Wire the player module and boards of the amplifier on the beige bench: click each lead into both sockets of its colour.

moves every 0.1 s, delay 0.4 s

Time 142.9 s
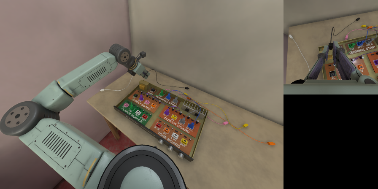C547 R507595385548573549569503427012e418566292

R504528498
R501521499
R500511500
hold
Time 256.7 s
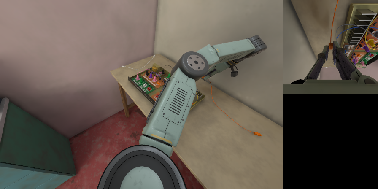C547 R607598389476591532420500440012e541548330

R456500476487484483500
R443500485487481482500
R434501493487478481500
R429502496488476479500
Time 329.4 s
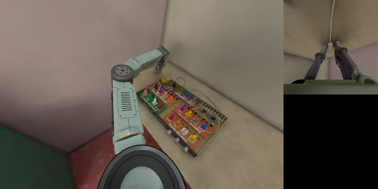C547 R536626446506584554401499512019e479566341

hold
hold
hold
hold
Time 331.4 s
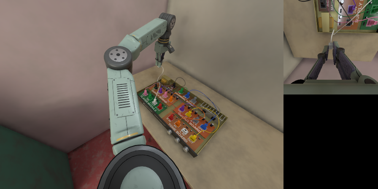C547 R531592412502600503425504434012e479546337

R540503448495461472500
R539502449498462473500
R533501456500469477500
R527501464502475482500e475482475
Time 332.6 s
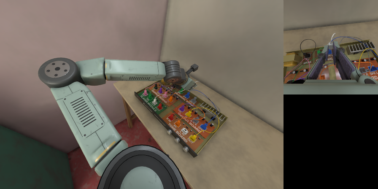C547 R570595360566563541550504413012e441546317

hold
hold
hold
B495502500
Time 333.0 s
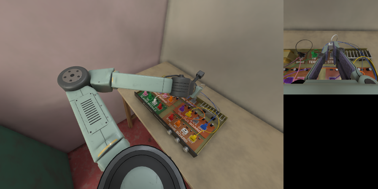C547 R574595355566555552561502420012e444557323

B484507500
B471513500
B459518500
B450522500
B445525500
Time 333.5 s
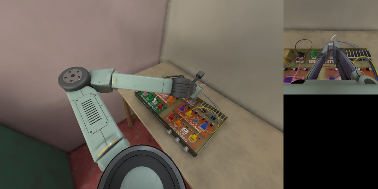C547 R574596354566555551560502420012e444557323

B443526500
B445525501
B450523501
B459519500
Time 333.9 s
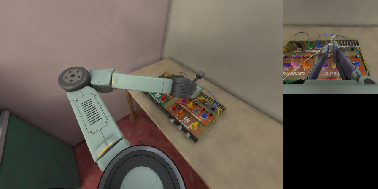C547 R574595355566555552560502420012e445557326

B469514500
B480508500
hold
hold
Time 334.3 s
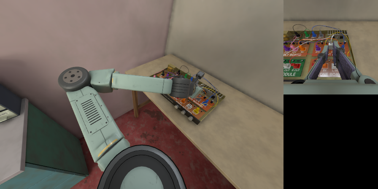C547 R574595355566555552560503420012e445558326

hold
hold
hold
hold
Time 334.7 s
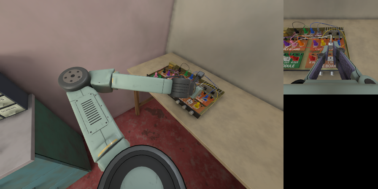C547 R574595355566555552561503420012e444558323

hold
hold
hold
R499503500
R499513499
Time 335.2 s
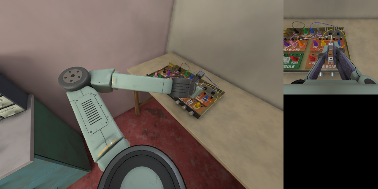C547 R574595355566555552560502420012e444557323

R499523499
R499529500
R499531500e501522503
R500526499
R500519499
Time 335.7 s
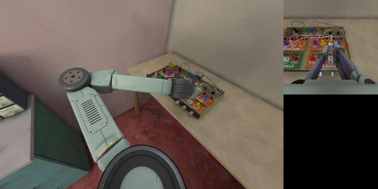C547 R574598355566555552560502420012e443559323

R500510500
hold
hold
hold
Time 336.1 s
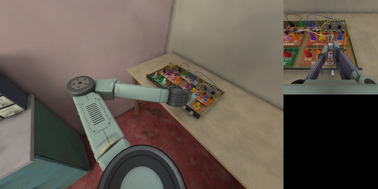C547 R574610354566555552560502420012e443569324

hold
hold
hold
R500499501
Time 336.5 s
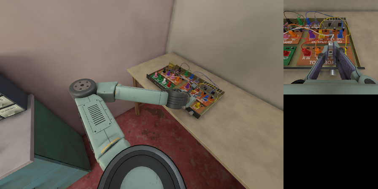C547 R574612354566555552560502420012e443571324

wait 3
R499505499500499500500
R499510499
R499511499500499499500
R499510499
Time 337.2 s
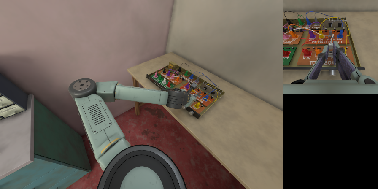C547 R574612355566555552560502420012e443571324

R500508499
R500507500
R500506501
R500505501e502498501
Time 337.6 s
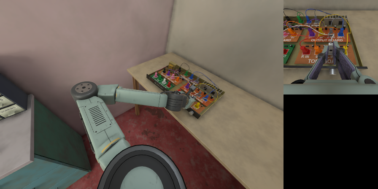C547 R573616354566554552562502421012e443575324

R501505501e502498501
R501507501499500501500e504500502
R501509501498500502500e503502502
R501511501e504501503
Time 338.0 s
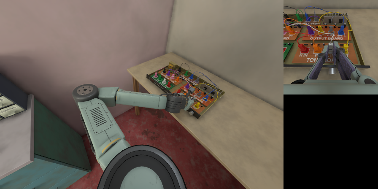C547 R574618354566554553561502421012e443578324

R501513501498500502500e504501502
R501515501497500503500e506500504
R502515502
R502515502497500503500
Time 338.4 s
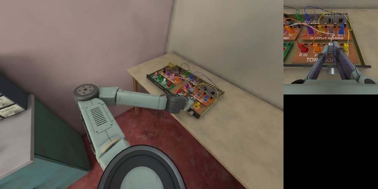C547 R574619355566554553561502421012e443578324

R502516501496500504500
R502517501
hold
R502516501
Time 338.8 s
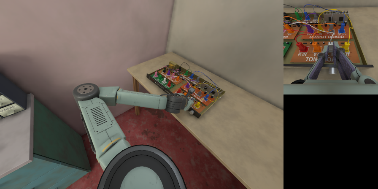C547 R574619355565554553561503421012e444577325

R501510501498500502500
R500504500499500500500
R500502500
hold
R501502500
